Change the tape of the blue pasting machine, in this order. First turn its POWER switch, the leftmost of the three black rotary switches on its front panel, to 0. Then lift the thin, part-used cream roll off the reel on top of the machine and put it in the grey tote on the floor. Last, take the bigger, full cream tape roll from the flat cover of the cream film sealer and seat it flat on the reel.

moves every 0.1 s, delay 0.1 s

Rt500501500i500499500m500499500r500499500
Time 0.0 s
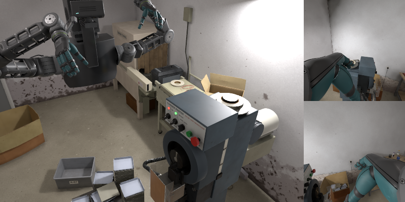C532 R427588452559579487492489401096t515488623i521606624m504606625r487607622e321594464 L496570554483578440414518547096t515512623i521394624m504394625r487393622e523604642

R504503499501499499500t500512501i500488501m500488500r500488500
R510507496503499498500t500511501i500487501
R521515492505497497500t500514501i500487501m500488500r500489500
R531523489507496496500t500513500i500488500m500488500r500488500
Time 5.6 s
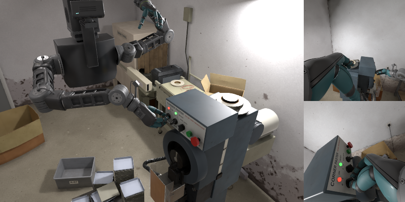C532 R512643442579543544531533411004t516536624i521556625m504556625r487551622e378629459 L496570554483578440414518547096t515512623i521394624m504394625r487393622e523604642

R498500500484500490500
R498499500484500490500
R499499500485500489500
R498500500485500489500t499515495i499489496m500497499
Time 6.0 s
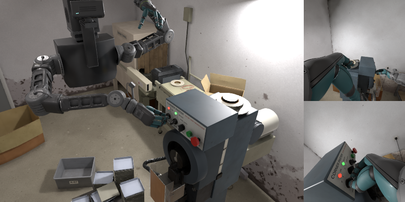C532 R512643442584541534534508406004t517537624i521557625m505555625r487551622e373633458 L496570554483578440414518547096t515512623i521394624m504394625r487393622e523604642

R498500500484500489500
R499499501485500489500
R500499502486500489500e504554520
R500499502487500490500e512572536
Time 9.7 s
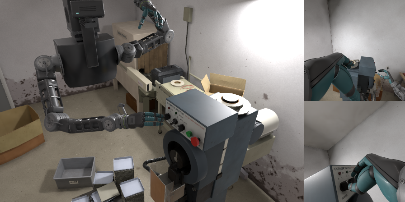C532 R505642439598516514521434428019t515530624i521564625m504564625r487564622e374677481 L496570554483578440414518547096t515512623i521394624m504394625r487393622e523604642

R471472500497501509500t500471500i500528500m500524501r500529500e476495487
R473463508496502513500t500465499i500531500m500531501r500531501
R474457512495502515500t500474498i500523499m500523500r500524500
R475454515494502516500m500517499r500513499
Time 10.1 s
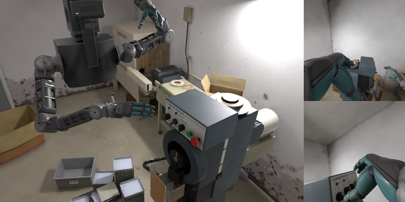C532 R493630440595531510529435430085t515496625i521598626m504594627r487596623e365675476 L496570554483578440414518547096t515512623i521394624m504394625r487393622e523604642

R475454515494503516500i500505499r500508499
R475454516495503516500m500504499
R475454516495502516500e498458477
R476454515494502516500
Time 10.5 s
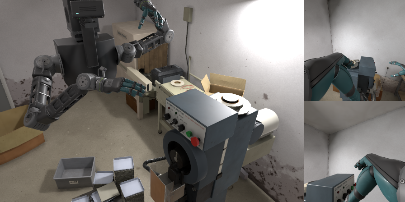C532 R482611446585552503541438433096t515488623i521604625m504606626r487607622e360661465 L496570554483578440414518547096t515512623i521394624m504394625r487393622e523604642

R476454516494503516500
R476454515495503516500
R476455515495503516500e509447489
R476455515494502516500e509447493
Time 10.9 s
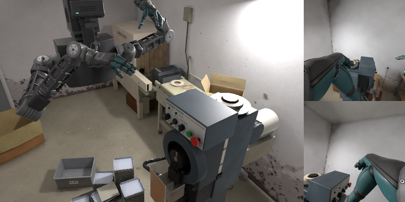C532 R471592453571571495551444435096t515488623i521604625m504606625r487607622e361640457 L496570554483578440414518547096t515512623i521394624m504394625r487393622e524604642

R476455516494502516500e511445497
R476454516494503516500
R477455516495503516500
R476456515495503516500
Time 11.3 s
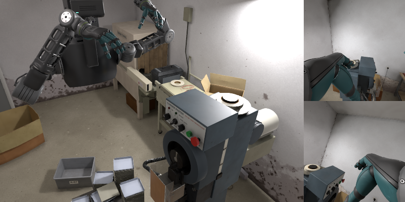C532 R461575458555583487560450437096t515488623i521604625m504606625r487607622e366617455 L496570554483578440414518547096t515512623i521394624m504394625r487393622e524604641

R477456515494503515500e502441515
R479458515494503515500e491438519
R480462513495502514500e483440522
R484470509497502510500e483454520
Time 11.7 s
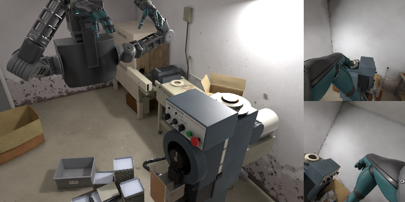C532 R450555465531592478568462438096t515488623i521604625m504606625r487607622e366591461 L496570554483578440414518547096t515512623i521394624m504394625r487393622e523604642

R490482506498501506500e488471515
R496491503e494486508
hold
R500500500
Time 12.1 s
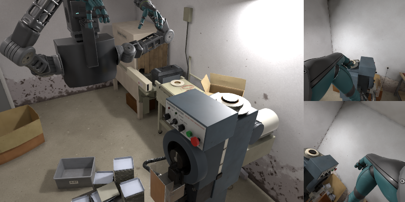C532 R446548467523594475570466438096t515488623i521604625m504606625r487607622e361577468 L496570554483578440414518547096t515512623i521394624m504394625r487393622e523604642

hold
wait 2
L499500499500501501500
L498501497500502502500
L496502494501503504500
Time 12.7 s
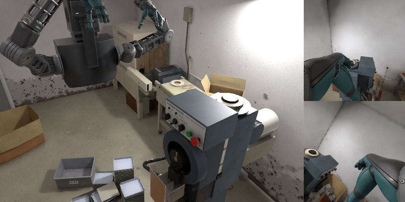C532 R446548468524594475570466438096t515488623i521604625m504606625r487607622e360577468 L495570554482578440414517548096t515512623i521394624m504394625r487393622e523604642

L493503491501505507500
L490503488501507510500
L488504485501508512500
L486503483501509515500e498495501
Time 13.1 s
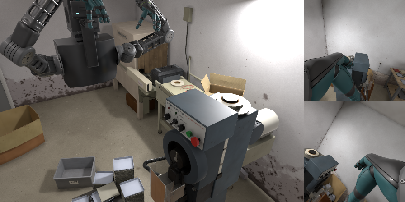C532 R446548468524594475570466438096t515488623i521604625m504606625r487607622e360577468 L491571549468576443417507555096t515512623i521394624m504394625r487393622e524604641

L484502482501510519500e497494501
L483499481501510522500e498494501
L483497479500510525500e500495498
L485492478500509529500e500494497
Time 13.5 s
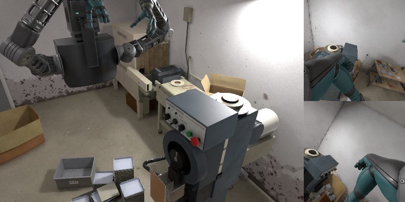C532 R446548468524594475570466438096t515488623i521604625m504606625r487607622e360577468 L483571542441564451427483567096t515512623i521394624m504394625r487393622e523601642

L488488476500507532500e500493497
L493483474499505536500e500493497
L500478472498502539500e501493495
L510475468498499542500e500492496
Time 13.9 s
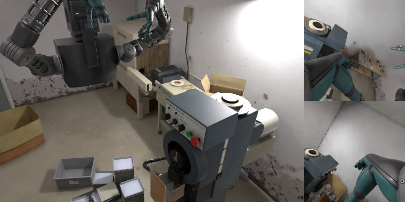C532 R446548468524594475570466438096t515488623i521604625m504606625r487607622e360577468 L478564531413527458450453573096t515512623i521394624m504394625r487393622e522597640

L523474465499495545500e500491495
L537474462499491547500e500491494
L552477460500487548500e501491493
L565483459502483551500e501491492
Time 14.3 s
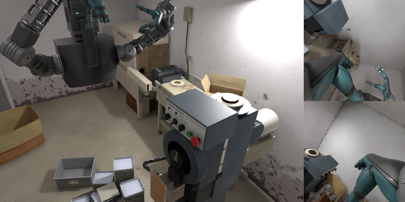C532 R446548468524594475570466438096t515488623i521604625m504606625r487607622e360577468 L489551515419468450484431571096t515512623i521394624m504394625r487393622e522593638

L574489461503481554500e503492490
L576494464504482558500e505494487
L575498468505485562500e508496484
L571505473505487566500e510499483
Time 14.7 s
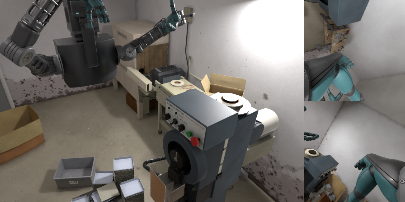C532 R446548468524594475570466438096t515488623i521604625m504606625r487607622e360577468 L523545498480428434525431568096t515512623i521394624m504394625r487393622e524590633

L570513477503488567500e510501483
L571521481502487564500
L574524486502484556500
L574520491502480547500
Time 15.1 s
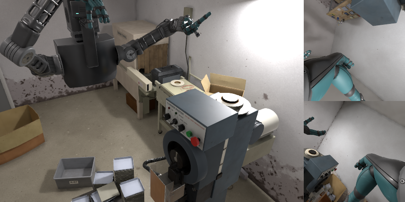C532 R446548468524594475570466438096t515488623i521604625m504606625r487607622e360577468 L556552488556450434561471574096t515512623i521394624m504394625r487393622e528589625

L572517494503478539500e501482474
L564515496503478534500e501481470
L554517496502479531500e501484468
L543520494502481530500e501487466
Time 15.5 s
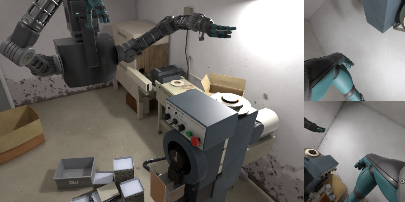C532 R446548468524594475570466438096t515488623i521604625m504606625r487607622e360577468 L587562486590496457543499590096t515512623i521394624m504394625r487393622e528583615

L533524491502483530500e501490464
L523527488501485529500e501493463
L514531486501487528500e501497464
L506533485502488528500e501500464
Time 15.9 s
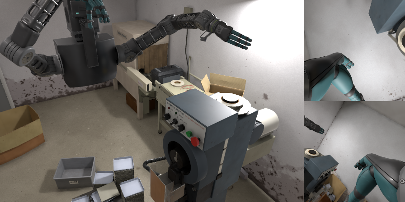C532 R446548468524594475570466438096t515488623i521604625m504606625r487607622e360577468 L600575483591537480518510598096t515512623i521394624m504394625r487393622e529578599

L500533484502490527500e500502465
L495534483502491525500e499504468
L491534484502493524500e500506470
L487532484502494523500e500507472
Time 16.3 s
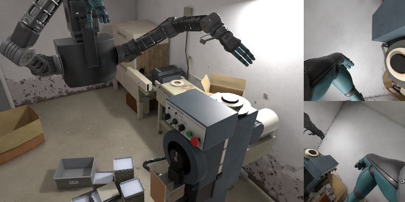C532 R446548468524594475570466438096t515488623i521604625m504606625r487607622e360577468 L599592477571570494499510600096t515512623i521394624m504394625r487393622e529579584

L485530485501495521500e500508475
L485527486501496519500e499509477
L486524488502496517500e499509479
L486521489502497515500
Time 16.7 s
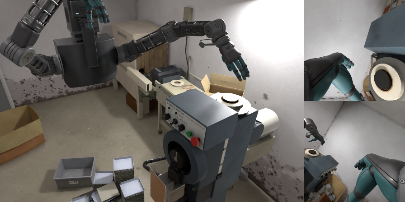C532 R446548468524594475570466438096t515488623i521604625m504606625r487607622e360577468 L592605471547588500490505599096t515512623i521394624m504394625r487393622e528583574

L487518491501498513500
L489514493501499510500
L492510495501499507500
L494507497501499505500
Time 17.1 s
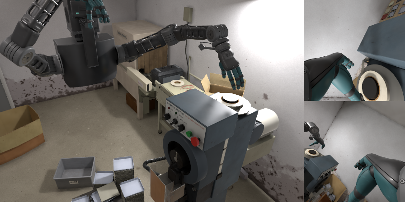C532 R446548468524594475570466438096t515488623i521604625m504606625r487607622e360577468 L586612467530595503487501599096t515512623i521394624m504394625r487393622e528586567

L498503499
hold
L500500500
hold
L500500500
hold
Lt500501500i500498500
Lt500507497i500492496m500495498r500498499
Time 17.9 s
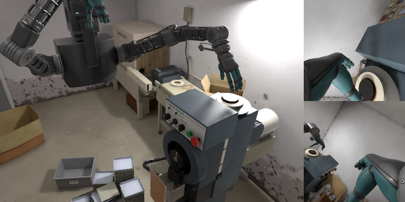C532 R446548468524594475570466438096t515488623i521604625m504606625r487607622e360577468 L584614467527596504486500599096t515512623i521394624m504394625r487393622e528586566

Lt498514492i500483490m500489493r500491495
Lt500520488i500479485m500481487r500487492
Lt500517487i500482487m500481486r500480486
Lt500511490i500490490
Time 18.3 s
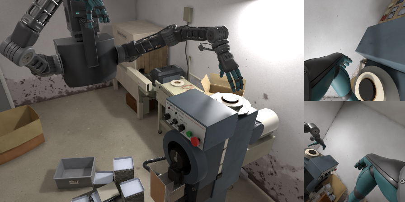C532 R446548468524594475570466438096t515488623i521604625m504606625r487607622e360577468 L584614467527596504486500599096t515529614i521377615m504379616r487383615e528586566

Lt500505495m500494495
Lt500502498m500498498r500496496
hold
Li500500499
